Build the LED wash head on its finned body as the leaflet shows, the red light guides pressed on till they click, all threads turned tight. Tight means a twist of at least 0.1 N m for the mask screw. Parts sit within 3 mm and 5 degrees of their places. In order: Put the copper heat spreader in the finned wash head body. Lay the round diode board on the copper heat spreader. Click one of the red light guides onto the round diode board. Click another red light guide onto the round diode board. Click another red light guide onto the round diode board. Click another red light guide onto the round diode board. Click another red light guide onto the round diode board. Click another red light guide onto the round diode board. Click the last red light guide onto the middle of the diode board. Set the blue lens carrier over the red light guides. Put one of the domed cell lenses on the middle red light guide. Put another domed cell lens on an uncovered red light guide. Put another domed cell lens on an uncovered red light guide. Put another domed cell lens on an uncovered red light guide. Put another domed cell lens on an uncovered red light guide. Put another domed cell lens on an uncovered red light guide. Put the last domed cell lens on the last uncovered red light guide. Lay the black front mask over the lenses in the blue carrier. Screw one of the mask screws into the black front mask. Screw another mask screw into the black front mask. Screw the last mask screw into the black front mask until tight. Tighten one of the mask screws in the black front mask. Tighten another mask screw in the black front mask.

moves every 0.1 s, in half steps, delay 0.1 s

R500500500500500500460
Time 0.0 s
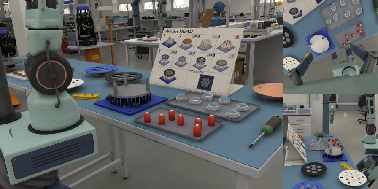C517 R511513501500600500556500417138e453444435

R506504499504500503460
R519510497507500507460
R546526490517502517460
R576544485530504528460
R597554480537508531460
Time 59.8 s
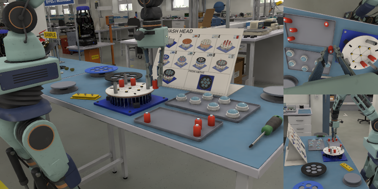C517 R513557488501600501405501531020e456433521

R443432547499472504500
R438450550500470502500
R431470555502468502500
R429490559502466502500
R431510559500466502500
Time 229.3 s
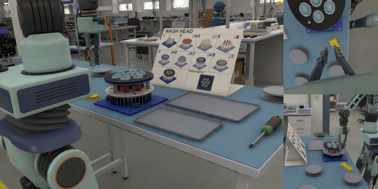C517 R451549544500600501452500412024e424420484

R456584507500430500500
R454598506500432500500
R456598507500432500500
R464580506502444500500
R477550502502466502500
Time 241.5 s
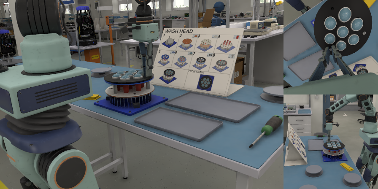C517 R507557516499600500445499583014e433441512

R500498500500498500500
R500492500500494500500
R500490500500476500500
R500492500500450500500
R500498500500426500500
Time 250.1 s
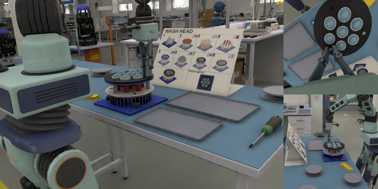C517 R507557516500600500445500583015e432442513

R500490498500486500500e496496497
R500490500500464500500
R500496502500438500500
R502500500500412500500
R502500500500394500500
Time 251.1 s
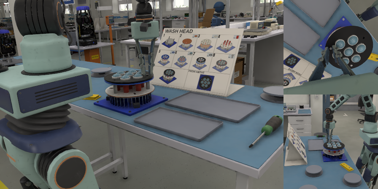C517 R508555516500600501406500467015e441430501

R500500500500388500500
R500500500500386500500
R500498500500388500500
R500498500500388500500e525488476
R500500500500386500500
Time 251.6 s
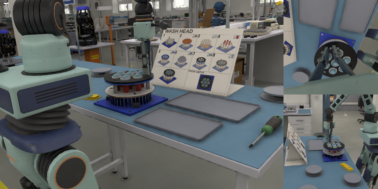C517 R508555516500600501483501401015e449424491

R500500502500386500500
R500500500500386500500
R500500500500386500500
R500500500498388500500
R500500500500388500500
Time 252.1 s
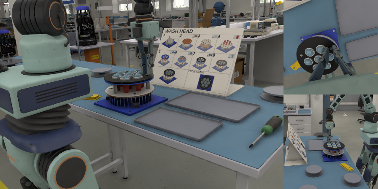C517 R508555516500600501580500440015e456421484

R500500500500388500500e517496483
R500500498500390500500
R500500500500390500500
R500500500500386500500
R500500500500386500500
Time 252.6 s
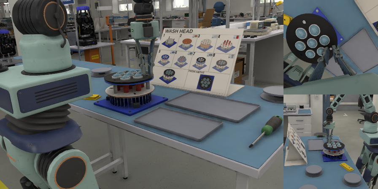C517 R508555516500600500591500541015e461420479

R500500500500388500500
R500500500500390500500e513500486
R500500500500386500500
R500500500500390500500
R500500500500408500500
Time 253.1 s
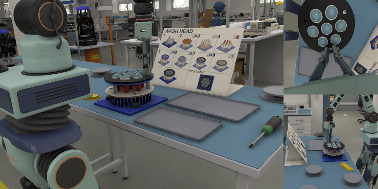C517 R508555516500600500506500600015e466420474

R500500500500424500500
R500502500500448500500
R500504500500470500500
R500508500500486500500
R500510500
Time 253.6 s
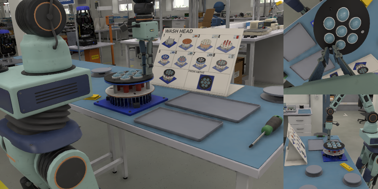C517 R508555516500600500446500584016e469420471

R500508500
hold
hold
R500500500500500500492
R500500500500500500492
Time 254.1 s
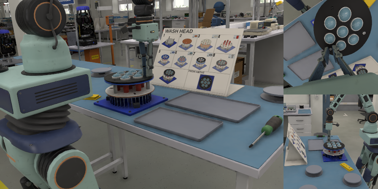C517 R508556516500600500445500583015e470421472

R500500500500500500485
hold
R500500500
hold
R500500500500518500500
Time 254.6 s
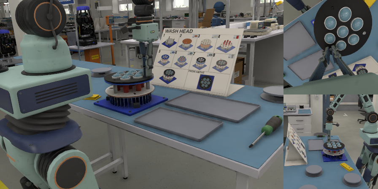C517 R508556516500600500444500583009e470421472

R498500500500546500500
R498500500500574500500
R498500500500598500500e480500521
R498500500500610500500
R498500502500614500500
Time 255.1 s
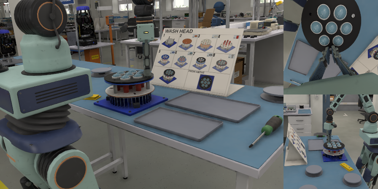C517 R508557516500600500506500600009e467420474

R498500502500616500500
R498500502500614500500
R498500502500614500500
R498500502500616500500e477504526
R498500502500616500500
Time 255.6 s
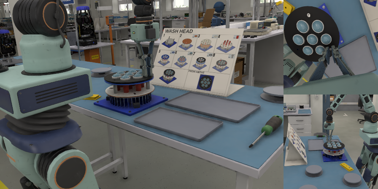C517 R508557516500600500592500540009e462421480

R500500502500614500500
R500500502500616500500
R500500502500616500500e473508526
R500500502500614500500
R500500502500614500500
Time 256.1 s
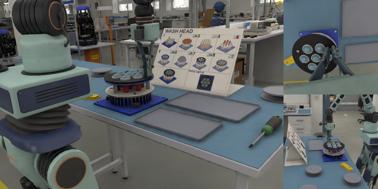C517 R508557516500600500577500437009e456422486

R500500502500616500500
R500500502500614500500
R500500500500616500500e470516533
R500500500500614500500
R500500500500614500500
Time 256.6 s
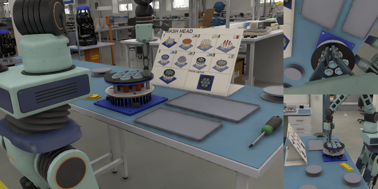C517 R508557516500600500478500403009e449426494

R500502500500614500500
R500502500500616500500
R500502500498616500500e465530538
R500502500498616500500
R500502500498614500500
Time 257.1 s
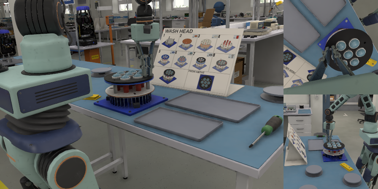C517 R508557516499600500403499476009e441432503

R498502500500614500500e467536537
R498502500500616500500
R498502500498604500500
R498502500498588500500
R498502500500560500500
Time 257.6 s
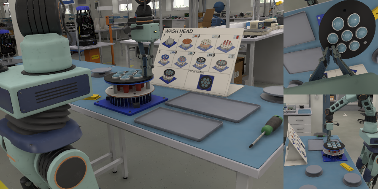C517 R508557516499600501430499571009e433441512

R498502500500524500500
hold
hold
R498502500500500500510
R498502500500500500506
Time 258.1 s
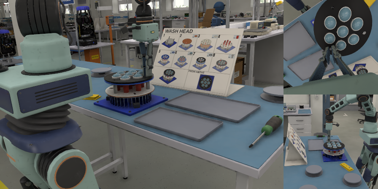C517 R508557516500600501445499583009e431444514

hold
hold
R500502498
R500496498498494500500
R500488498498486500500
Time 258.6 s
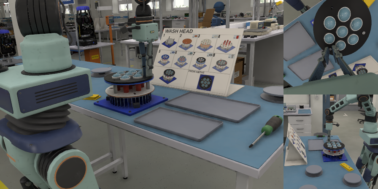C517 R507557516500600501445499583015e431444514

R500490500500464500500e504486489
R500496498500438502500e513480484
R500500498500412502500
R502500500500394500500
R500498500500388500500
